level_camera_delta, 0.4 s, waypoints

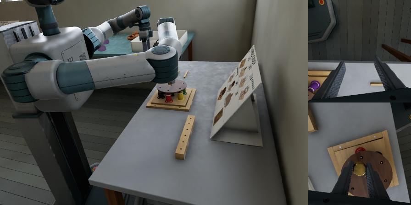R 33 446 978, -1 100 -1, -72 0 69, 30. L -80 421 1308, 0 100 0, 16 0 99, 70. Base. Camera 583, -5 50 86, 100 10 0

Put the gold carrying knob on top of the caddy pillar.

R511511553501481499495 L500500500500500500500 B500500500
